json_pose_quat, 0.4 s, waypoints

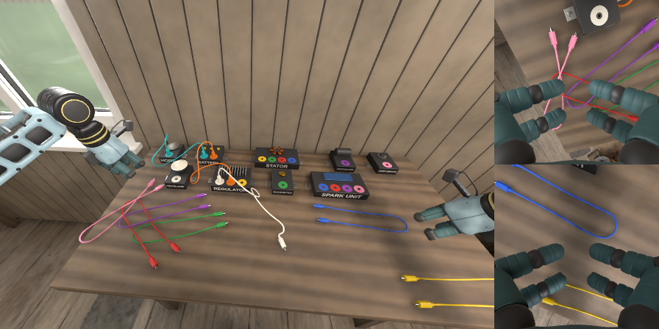R 408 -403 116, 33 19 -93, 40 -91 -4, 22, tips 19 -19 109, 19 20 109, -19 19 109, -19 -19 109. L 488 375 147, 16 -6 -99, -34 -94 0, 21, tips 19 19 109, 19 -19 109, -19 -19 109, -19 19 109. Base. Camera 135 4 528, 73 6 -68, 8 -100 0
{"right": {"position": [0.408, -0.403, 0.116], "rotation": [0.060, -0.961, -0.199, -0.182], "gripper": 0.022, "thumb": [0.019, -0.019, 0.109], "index": [0.019, 0.020, 0.109], "middle": [-0.019, 0.019, 0.109], "ring": [-0.019, -0.019, 0.109]}, "left": {"position": [0.488, 0.375, 0.147], "rotation": [0.014, 0.982, -0.170, 0.085], "gripper": 0.021, "thumb": [0.019, 0.019, 0.109], "index": [0.019, -0.019, 0.109], "middle": [-0.019, -0.019, 0.109], "ring": [-0.019, 0.019, 0.109]}, "base": [0.000, 0.000, 0.000]}

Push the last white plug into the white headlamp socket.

{"right": {"gripper": 0.023, "thumb": [0.019, -0.020, 0.109], "index": [0.019, 0.019, 0.109]}, "left": {"index": [0.019, -0.019, 0.108], "middle": [-0.019, -0.019, 0.108]}, "base": [0.001, 0.106, 0.000]}
